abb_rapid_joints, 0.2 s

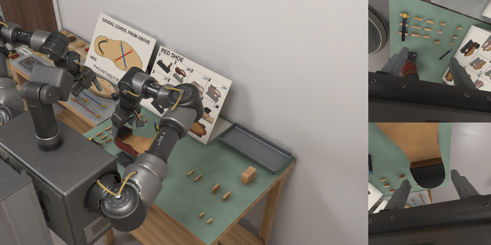R joints 104 -9 -95 91 -64 11 103, 439 153 971, -1 31 -95, -100 -1 1, 80. L joints 139 56 -125 136 -67 6 -104, 444 332 1037, 32 -9 -94, 95 0 32, 81. Torso joints 690. Camera -370 -816 2063, 59 48 -65, 64 -77 1
T_ROB_R: MoveAbsJ [104.2,-8.7,-95.4,90.7,-63.7,10.9,103.3], vmax, fine, tool0;
T_ROB_R: g_MoveTo 80.1;
T_ROB_L: MoveAbsJ [138.9,56.1,-124.5,135.9,-67.2,6.2,-103.7], vmax, fine, tool0;
T_ROB_L: g_MoveTo 80.7;
Set_torso [690.2];

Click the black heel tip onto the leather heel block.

T_ROB_R: MoveAbsJ [108.4,-8.1,-93.6,92.7,-65.5,12.0,105.6], vmax, fine, tool0;
T_ROB_L: MoveAbsJ [138.9,56.2,-124.6,136.1,-67.2,6.0,-103.7], vmax, fine, tool0;
